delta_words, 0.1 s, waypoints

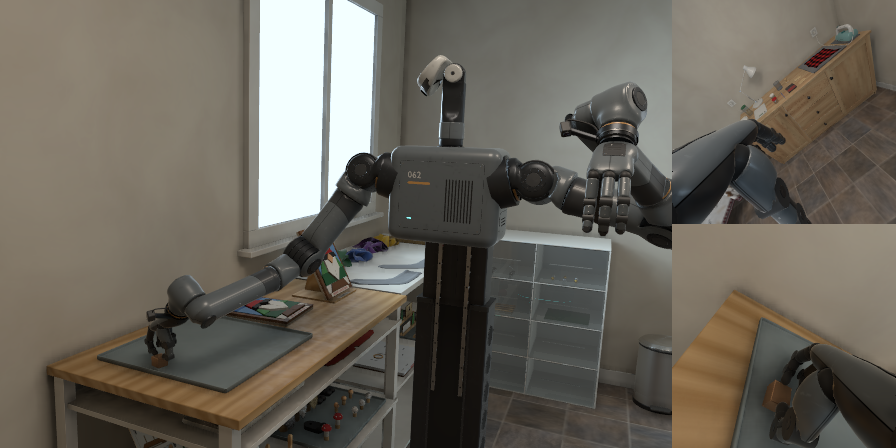R -437 578 1404, -1 100 0, -67 0 75, 12, tips 17 26 108, 26 65 109, 6 44 70, -13 40 62. L 440 127 939, 0 100 0, 44 0 90, 96, tips 17 13 122, 29 -106 123, 6 -107 125, -18 -107 121. Base. Camera 603, 0 15 99, 100 -3 0

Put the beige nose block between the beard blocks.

R right 0 tipaway 0 close 12t501504499i500496499m500500497r500500497 L left 1 B500500500
